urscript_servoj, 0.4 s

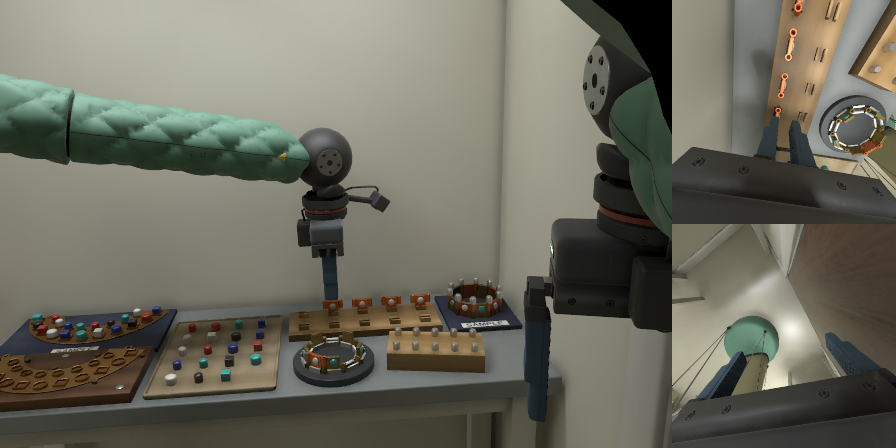R joints -26 26 15 141 33 -115 12, 354 -413 1018, 0 0 -100, 0 -100 0, 110. L joints 59 13 -86 70 -118 77 -15, 813 -74 882, 0 0 -100, -96 -26 0, 16. Torso joints 943. Base. Camera -13 -324 1256, 92 26 -30, 26 -96 -6
servoj([-0.4619, 0.4564, 0.2693, 2.4656, 0.5813, -2.0040, 0.2153]) # right
rq_move(0) # right
servoj([1.0337, 0.2281, -1.4986, 1.2282, -2.0515, 1.3441, -0.2695]) # left
rq_move(217) # left
set_torso([0.943])
set_base([0.000, 0.000, 0.0000])

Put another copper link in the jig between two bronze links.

servoj([1.0332, 0.2153, -1.4968, 1.1935, -2.0592, 1.3351, -0.2537]) # left
set_base([0.000, 0.000, -0.0001])
